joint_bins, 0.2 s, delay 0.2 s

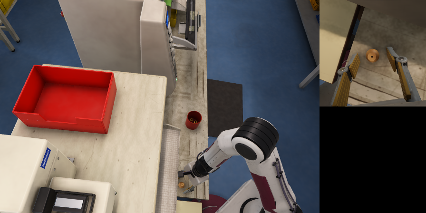R joints -8 34 144 -75 -17 7, 339 128 24, 7 30 -95, 97 -23 0, 64. Camera 276 408 1194, 35 -35 -87, -64 -77 5

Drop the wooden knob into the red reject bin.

128 128 128 128 128 128 42
